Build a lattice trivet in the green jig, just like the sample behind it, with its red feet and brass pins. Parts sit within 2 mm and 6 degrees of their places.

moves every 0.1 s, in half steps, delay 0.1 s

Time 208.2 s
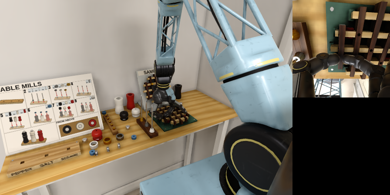C526 R521627446503600503590495544004t500485658i530621661m500512660r470621659e523461381

R500508500
hold
hold
Rt500509495i500503497m500486492r500501499
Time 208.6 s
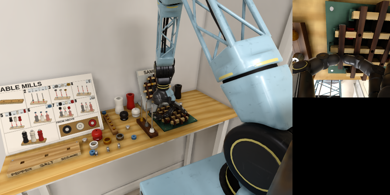C526 R521628446503600503590495544004t500485658i530621661m500512660r470621659e523462382

Rt500504498i500501499m500493497r500501500
Rt500499500i500499500m500499500r500500501
Rm500501500r500499501
Rt500499500r500499500
Rt500498500i500504497m500502500r500502498
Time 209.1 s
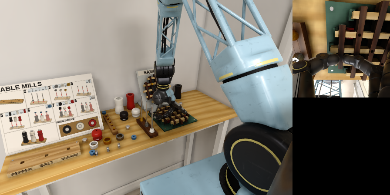C526 R521628446503600503590495544005t500484658i530616664m500512661r470621660e523462382

Rt500497500i500502498m500503500r500500499
Rt500497500i500503498m500504500
Ri500505496r500499500
Ri500506495r500502499
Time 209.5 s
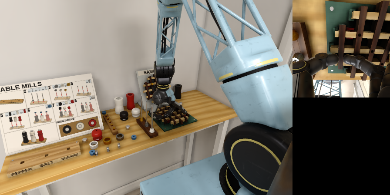C526 R521629446503600503590495544010t500482658i530618663m500515661r470621659e522462382

Rr500502499
Ri500502498
Ri500502498r500501499
Ri500502498
Ri500503497
Ri500504496
R500490500t500497499m500503499
